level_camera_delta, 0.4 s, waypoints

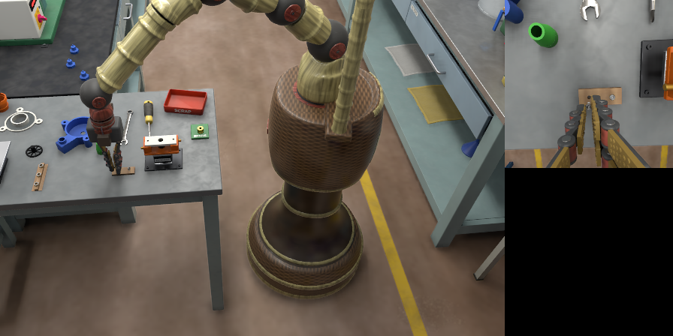R -400 1078 984, -2 100 0, 99 2 11, 8. Base. Camera 1974, 1 74 67, 100 -2 0

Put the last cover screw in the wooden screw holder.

R501504500500500500492 B500500500
